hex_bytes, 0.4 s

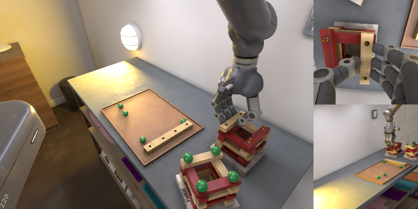R 225 392 434, 4 100 -5, -61 6 79, 17, tips 0 -21 176, 30 20 178, 0 19 178, -30 20 178. Base. Camera 531, -4 60 80, 100 6 0

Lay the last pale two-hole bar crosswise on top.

7FB7F98477747F9800FBD800800800800800800800800800800800800800800800
